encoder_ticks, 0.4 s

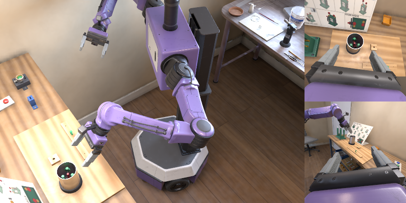R joints 110 73 68 140 40 -5 33, 412 -28 1109, 35 94 -7, 89 -30 35, 94. L joints 115 95 81 116 44 85 15, 520 486 1067, 64 20 -74, 30 -95 1, 94. Torso joints 720. Base. Camera 420 1201 2181, -15 -62 -77, -97 22 1
3295,2876,2818,3643,2502,1992,2422,94,3352,3126,2971,3364,2551,3019,2223,94,720,0,0,2048

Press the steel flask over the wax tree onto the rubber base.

3295,2877,2818,3644,2502,1992,2422,94,3356,3129,2974,3370,2550,3032,2218,94,720,0,0,2048
